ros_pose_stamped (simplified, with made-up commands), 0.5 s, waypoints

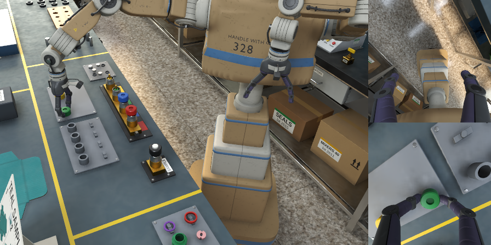R 269 -713 19, 0 0 -100, 100 2 0, 34, tips 0 -24 146, 0 26 146. L 282 31 193, 0 0 -100, 0 -100 0, 126, tips 0 75 146, 0 -74 147. Base. Camera 1257 -131 828, -77 -9 -63, -15 99 4
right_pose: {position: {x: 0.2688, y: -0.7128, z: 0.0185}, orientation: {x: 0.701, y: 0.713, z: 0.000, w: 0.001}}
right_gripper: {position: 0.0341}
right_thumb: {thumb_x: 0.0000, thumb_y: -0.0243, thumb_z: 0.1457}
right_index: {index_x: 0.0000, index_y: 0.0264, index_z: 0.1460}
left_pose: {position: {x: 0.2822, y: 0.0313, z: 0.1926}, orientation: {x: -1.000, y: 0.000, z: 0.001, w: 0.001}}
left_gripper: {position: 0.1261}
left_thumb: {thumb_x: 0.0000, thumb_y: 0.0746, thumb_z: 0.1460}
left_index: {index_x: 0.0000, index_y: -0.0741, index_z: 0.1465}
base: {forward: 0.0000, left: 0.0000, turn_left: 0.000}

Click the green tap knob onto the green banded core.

right_pose: {position: {x: 0.2569, y: -0.6950, z: 0.0487}, orientation: {x: 0.701, y: 0.713, z: 0.000, w: 0.001}}
right_gripper: {position: 0.0185}
right_thumb: {thumb_x: 0.0000, thumb_y: -0.0072, thumb_z: 0.1396}
right_index: {index_x: 0.0000, index_y: 0.0022, index_z: 0.1378}
left_pose: {position: {x: 0.2820, y: 0.0311, z: 0.1926}, orientation: {x: -1.000, y: 0.000, z: 0.001, w: 0.001}}
base: {forward: -0.0001, left: -0.0001, turn_left: 0.000}
